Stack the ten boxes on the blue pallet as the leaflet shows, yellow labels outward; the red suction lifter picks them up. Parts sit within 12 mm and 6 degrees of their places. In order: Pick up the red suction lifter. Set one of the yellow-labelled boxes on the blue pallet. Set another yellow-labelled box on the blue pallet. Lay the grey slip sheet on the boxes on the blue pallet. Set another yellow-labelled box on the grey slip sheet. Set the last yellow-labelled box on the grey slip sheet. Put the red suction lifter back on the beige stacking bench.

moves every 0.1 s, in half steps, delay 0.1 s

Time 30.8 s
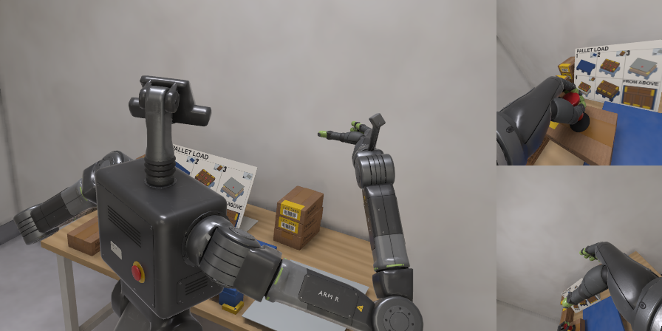C525 R565613551437503578578502563096t515488623i521606624m504606625r487607622l472604602e581670444 L436725658542585532516528405002t522450619i523437622m505430624r492470584l482468568e365695563

L548494485500540500500e475442538
L548496485500540500500e479438545
L548496485500542500500t497472480r499499501e485434550
L548496485498542501500t496472480e491440552
L546494485498540501500t494471479r498499502e500446552
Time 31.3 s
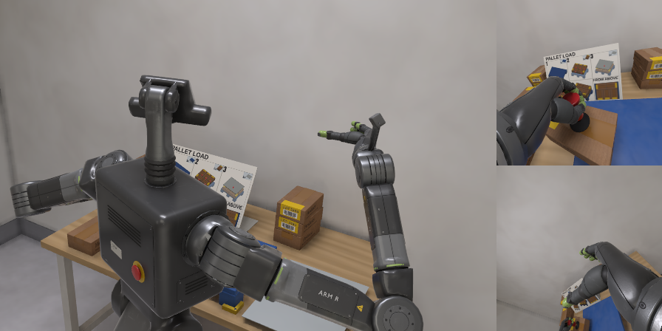C525 R565613551437503578578502563096t515488623i521606624m504606625r487607622l472604602e581670444 L448725655550585515482527405002t523450619i523437622m505430623r491470583l482468568e360681574

L546494485500540500500t492471479r498498504e505444557
L544492486500540500500r499497506e509430564
L537496490500532500500r500496508e513432561
L529494492500524500500e517438553
L525494493500522500500e518454543
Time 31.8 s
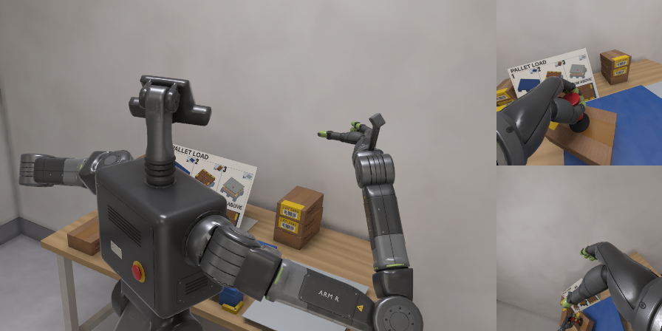C525 R565613551437503578578502563096t515488623i521606624m504606625r487607622l472604602e581670444 L458725652553585499455527415002t522450619i523437622m505430624r491470584l482468568e362665588

L525494491500520500500e517472533
L523494494502520499500e517492524
L525494493502522501500e514518513
R501498498 L525494493502524499500e514536506
L531492492500528500500e519542509
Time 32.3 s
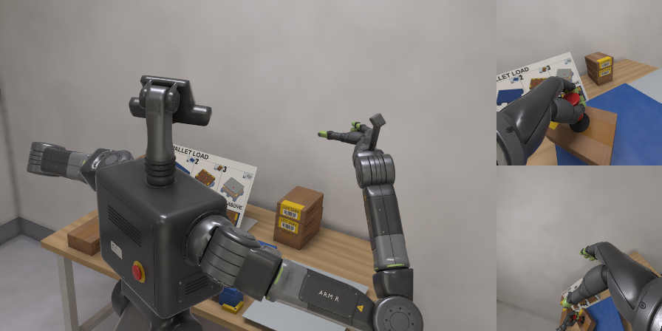C525 R565613551437503578578502563096t515488623i521606624m504606625r487607622l472604602e581670444 L464725650552585489440527425002t522450619i523437622m505430624r491470584l482468568e366665594

L538494488500534500500e528538519
L544494488500538500500
L547494489500540500500
L545492492502540499500
L545492492502540499500
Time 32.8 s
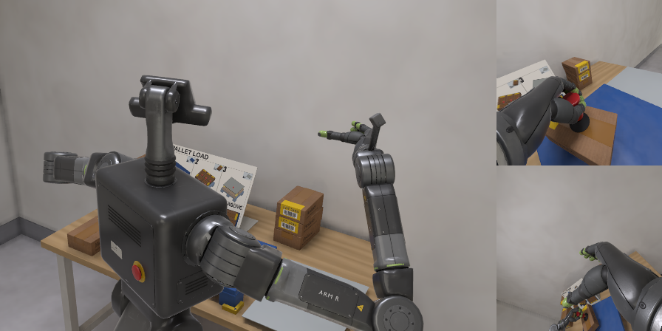C525 R565613551437503578578502563096t515488623i521606624m504606625r487607622l472604602e581670444 L475725647545585473419527448002t522450619i523437622m505430624r491470584l482468568e375673601

L547492491502540499500
L548490493500540500500
L544490494502536499500
L538490494502530499500
L524490496502520499500
